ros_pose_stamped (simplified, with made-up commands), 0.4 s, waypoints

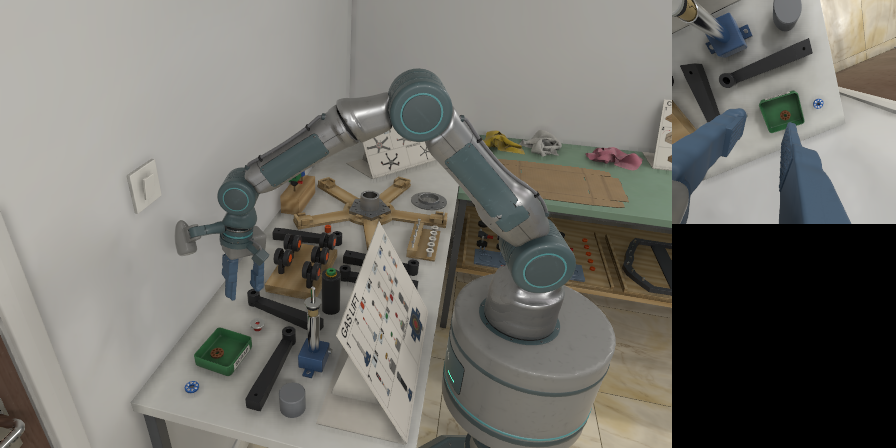R 669 -12 211, 14 2 -99, 80 58 13, 47. Base. Camera 446 853 908, 0 -86 -52, -100 -1 1
pose: {position: {x: 0.6690, y: -0.0120, z: 0.2106}, orientation: {x: 0.456, y: 0.887, z: 0.044, w: 0.059}}
gripper: {position: 0.0472}
base: {forward: 0.0000, left: 0.0000, turn_left: 0.000}

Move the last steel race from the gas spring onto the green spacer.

pose: {position: {x: 0.5748, y: -0.0145, z: 0.2860}, orientation: {x: 0.664, y: 0.745, z: 0.038, w: 0.050}}
base: {forward: -0.0002, left: 0.0000, turn_left: 0.000}
